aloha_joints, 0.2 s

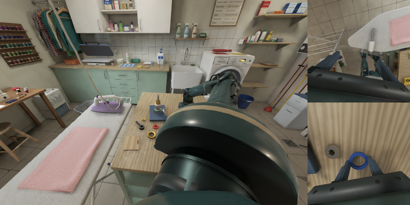R joints 49 97 -94 60 -60 55 2, 196 -737 30, 0 -1 -100, -75 -66 1, 51. L joints -24 137 37 88 132 -94 25, 436 321 428, 0 0 -100, 0 -100 0, 110. Torso joints 477. Base. Head -58 33. Camera 76 -76 565, 44 -71 -55, -85 -53 0
[-0.417, 2.383, 0.651, 1.543, 2.296, -1.648, 0.436, 1.00, 0.852, 1.686, -1.645, 1.043, -1.039, 0.953, 0.034, 0.46, 0.477, 0.000, 0.000, 0.000, -1.017, 0.580]

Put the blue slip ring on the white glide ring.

[-0.419, 2.383, 0.651, 1.542, 2.296, -1.647, 0.435, 1.00, 0.884, 1.732, -1.512, 1.113, -1.173, 1.070, 0.020, 0.39, 0.477, 0.000, 0.000, 0.000, -1.016, 0.580]
